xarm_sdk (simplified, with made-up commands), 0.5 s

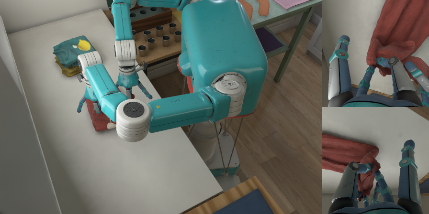R 372 100 915, 2 18 -98, 8 98 18, 1, tips 0 -15 121, 81 0 120, 0 -1 122, -76 0 122. L 491 145 908, 2 18 -98, -7 -98 -18, 0, tips 0 10 122, 76 0 122, 0 -3 125, -76 0 122. Base. Camera 329 841 1799, -7 -61 -79, -100 10 1
right.set_servo_cartesian([372.4, 100.0, 914.9, 169.6, 0.0, 175.4])
right.set_gripper_position(6)
right.move_thumb(0.0, -14.9, 120.6)
right.move_index(81.5, 0.0, 119.7)
right.move_middle(0.0, -0.6, 122.2)
right.move_ring(-75.7, 0.0, 121.8)
left.set_servo_cartesian([491.2, 145.3, 908.0, -169.6, -0.2, -4.2])
left.set_gripper_position(2)
left.move_thumb(0.0, 10.4, 121.8)
left.move_index(75.6, 0.0, 122.0)
left.move_middle(0.0, -3.3, 124.6)
left.move_ring(-75.7, 0.0, 121.7)
base.move(0.0, 0.0, 0.0)

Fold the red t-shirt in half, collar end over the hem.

right.set_servo_cartesian([367.5, 110.5, 915.6, 169.7, 0.0, 177.6])
right.set_gripper_position(0)
right.move_thumb(0.0, 3.8, 109.0)
right.move_index(84.6, 0.0, 117.1)
right.move_middle(0.0, -30.1, 94.1)
right.move_ring(-75.6, 0.0, 121.9)
left.set_servo_cartesian([484.7, 161.1, 908.4, -169.8, -0.4, -2.1])
left.set_gripper_position(0)
left.move_thumb(0.0, -11.4, 106.5)
left.move_index(75.5, 0.0, 122.0)
left.move_middle(0.0, 31.8, 93.4)
left.move_ring(-75.7, 0.0, 121.8)
base.move(-0.1, 1.6, -1.5)
